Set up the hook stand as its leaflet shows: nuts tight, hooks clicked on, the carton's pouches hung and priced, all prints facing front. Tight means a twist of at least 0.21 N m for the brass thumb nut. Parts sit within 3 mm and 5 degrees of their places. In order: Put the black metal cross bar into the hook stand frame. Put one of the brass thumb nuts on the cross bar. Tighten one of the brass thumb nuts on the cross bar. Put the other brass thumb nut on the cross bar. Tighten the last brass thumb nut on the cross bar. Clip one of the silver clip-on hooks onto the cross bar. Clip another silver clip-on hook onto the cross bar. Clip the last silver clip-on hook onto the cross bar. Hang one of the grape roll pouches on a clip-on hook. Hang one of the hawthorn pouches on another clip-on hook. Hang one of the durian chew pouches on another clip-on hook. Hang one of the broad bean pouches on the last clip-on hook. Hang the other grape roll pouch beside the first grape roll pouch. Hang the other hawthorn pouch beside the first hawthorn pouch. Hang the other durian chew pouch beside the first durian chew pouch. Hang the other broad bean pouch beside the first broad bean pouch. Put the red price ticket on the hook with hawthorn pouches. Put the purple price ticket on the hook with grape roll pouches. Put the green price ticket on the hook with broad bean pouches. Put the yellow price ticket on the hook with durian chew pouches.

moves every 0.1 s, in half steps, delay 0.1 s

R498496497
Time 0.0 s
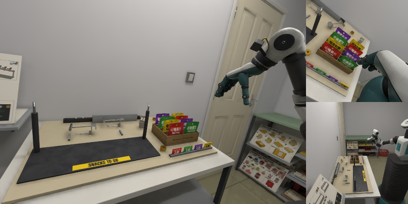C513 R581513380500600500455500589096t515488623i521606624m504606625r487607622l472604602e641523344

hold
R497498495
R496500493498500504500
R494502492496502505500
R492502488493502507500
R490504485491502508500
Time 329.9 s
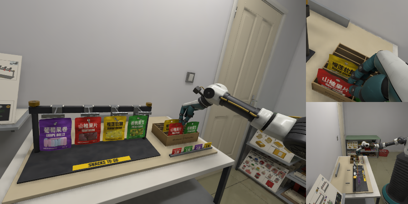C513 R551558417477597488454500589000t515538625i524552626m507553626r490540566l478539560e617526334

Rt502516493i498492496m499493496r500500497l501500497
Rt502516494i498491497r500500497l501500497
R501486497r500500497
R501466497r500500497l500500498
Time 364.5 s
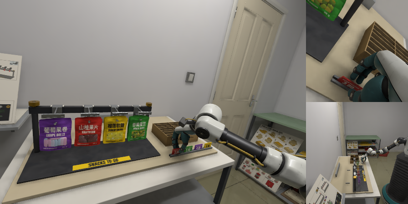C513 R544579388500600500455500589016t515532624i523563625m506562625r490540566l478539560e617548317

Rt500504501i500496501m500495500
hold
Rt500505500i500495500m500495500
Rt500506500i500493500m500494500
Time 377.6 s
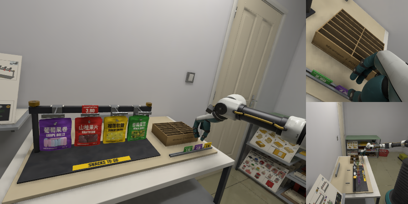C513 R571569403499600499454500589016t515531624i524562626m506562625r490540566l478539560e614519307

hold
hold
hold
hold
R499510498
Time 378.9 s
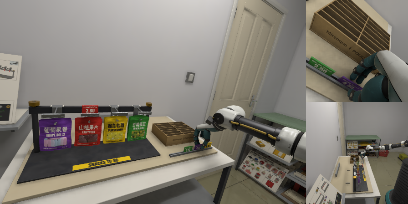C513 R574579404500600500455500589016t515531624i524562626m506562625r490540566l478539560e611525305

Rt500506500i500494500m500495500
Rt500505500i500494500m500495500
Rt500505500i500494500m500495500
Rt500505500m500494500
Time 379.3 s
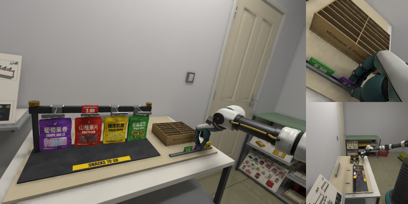C513 R574579404500600500455500589003t515538625i524555626m506556626r490540566l478539560e611525305

Rt501505498i499496498m500498499
Rt501512495i498494497m499496497r500501498l500501498
Rt502518492i498492496m499494495r500500497l501500497
Rt502518493i498491496r500500497l501501497
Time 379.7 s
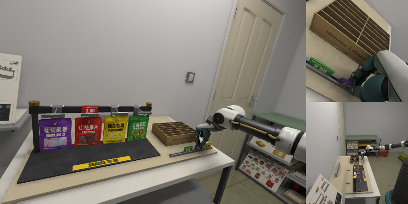C513 R574579404500600500455500589000t515539625i524553626m506554625r490540565l478539559e611525305

Ri498490496m500493496r500500497l501501497
Rr500500497
Rr500500497l500500498
Rm499493497r500501497l500500498
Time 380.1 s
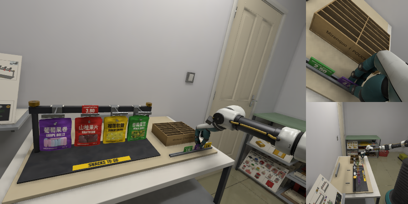C513 R574579404500600500455500589000t515540624i525553626m507554625r490540561l479540555e611525305

hold
Rr500501497l500501498
R498486497
R496466493
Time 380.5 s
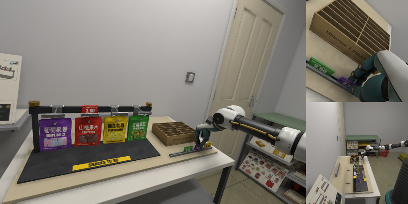C513 R574579404500600500455500589000t515540624i525553626m506554625r490541557l478541552e611525305

R481442489r500501499l500501499
R461422481502500499500
R439414473504498499500
R428414469504498499500
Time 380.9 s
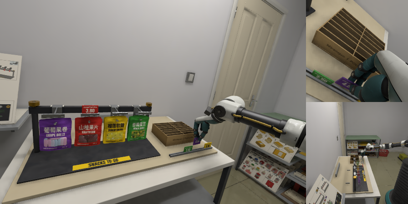C513 R568567402501600501455499589000t515540624i525552625m506554625r490542556l478542551e614521306

R421418464504500499500
R416420465504500499500
R412424465504500499500
R409428465504500499500
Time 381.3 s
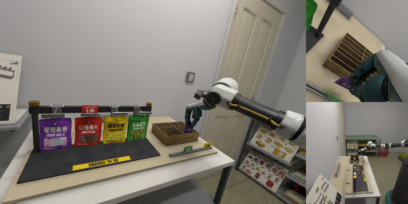C513 R552551395501600505455496589000t515540624i525552625m506554625r490542556l478542551e612520307

R405432462504498499500
R405436462504498499500
R405440462504500499500
R401444460504500499500
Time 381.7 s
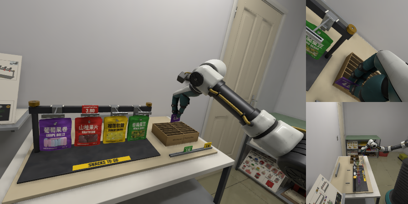C513 R533538389501600508454493589000t515540624i525552625m506554625r490542556l478542551e592530309

R398448460504498499500
R398454460504498499500
R397458458506500498500
R397460458506500498500
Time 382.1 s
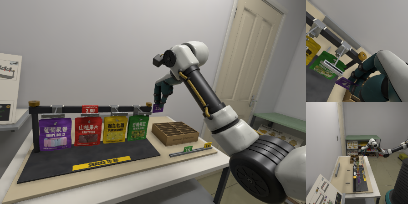C513 R513528381501599511454491588000t515540624i525552625m506554625r490542556l478542551e564534306

R395462457506500498500
R393468456504500499500
R392474454507498500500
R396476456507498500500
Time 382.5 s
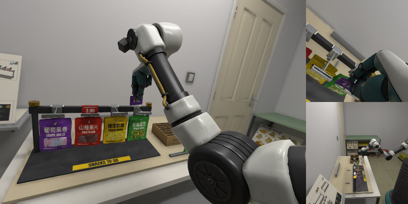C513 R491522373502599514454488588000t515540624i525552625m506554625r490542556l478542551e539530298

R395480455507500500500
R392484454507500500500
R391492452507500500500
R393496451507498500500
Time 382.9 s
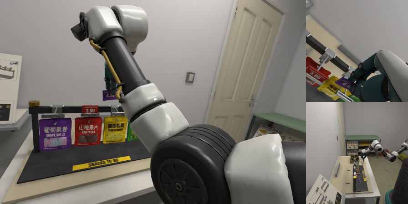C513 R469519364502598519453484587000t515540624i525552625m506554625r490542556l478542551e522524287

R395502450507498500500
R395508450509498499500t503517493i496490496r499501499
R401518449509500499500
R409528447510500501500
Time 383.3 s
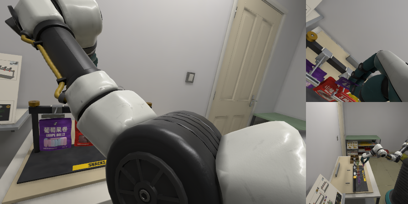C513 R447520355503597524452480585000t515540624i524553626m506554625r490543556l478542551e511517277

R428534454508498502500
R458536470506498501500
R486526486
R498514494503500501500
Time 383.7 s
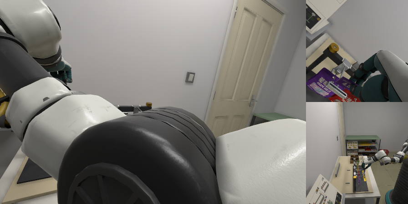C513 R435527348503596529452476584000t515541624i523553626m506554625r489543556l478542551e506514270

hold
hold
hold
R502498496501502504500
R504500495502502506500
